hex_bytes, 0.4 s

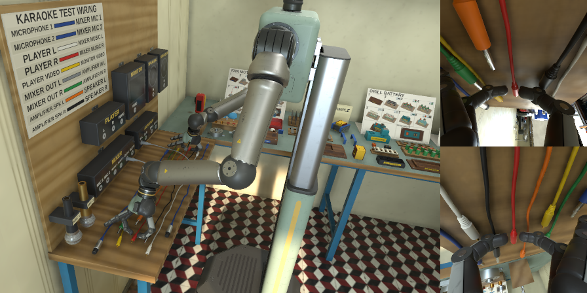R -87 816 1432, -13 89 43, -97 -20 12, 16, tips 0 -18 128, 23 103 129, 0 16 131, -23 103 129. L -220 816 798, -20 90 -39, 93 5 -36, 16, tips 0 17 129, 23 -104 127, 0 -17 130, -23 -103 129. Base. Camera 821, 4 48 88, 100 -9 0

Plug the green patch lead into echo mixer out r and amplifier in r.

800800800800800800F0B8007FC7FE8008008008007CA801800800800800800800800800800FFF8007D37FA80080080080084E804800800800800800800
